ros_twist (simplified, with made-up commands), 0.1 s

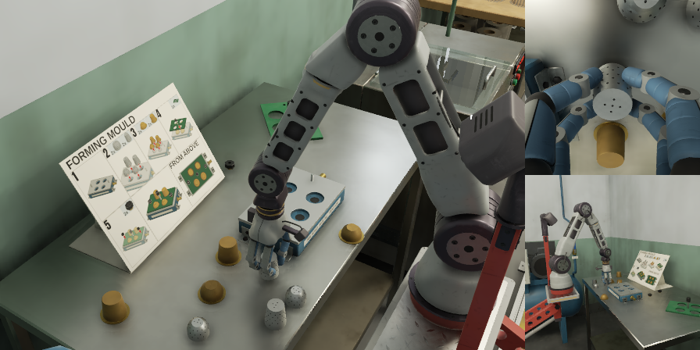R 652 97 49, 1 0 -100, 0 100 0, 18, tips 19 -17 146, 18 17 146, -18 18 146, -18 -18 146. Base. Camera 185 892 981, 42 -68 -60, -85 -52 0

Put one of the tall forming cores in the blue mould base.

twist: {linear: {x: 0.022, y: -0.073, z: 0.182}, angular: {x: 0.00, y: 0.00, z: 0.00}}
gripper: {position: 0.003}
thumb: {thumb_x: 0.000, thumb_y: 0.000, thumb_z: 0.000}
index: {index_x: 0.000, index_y: 0.000, index_z: 0.000}
middle: {middle_x: 0.000, middle_y: 0.000, middle_z: 0.000}
ring: {ring_x: 0.000, ring_y: 0.000, ring_z: 0.000}
cmd_vel: {linear: {x: 0.000, y: 0.000}, angular: {z: 0.00}}
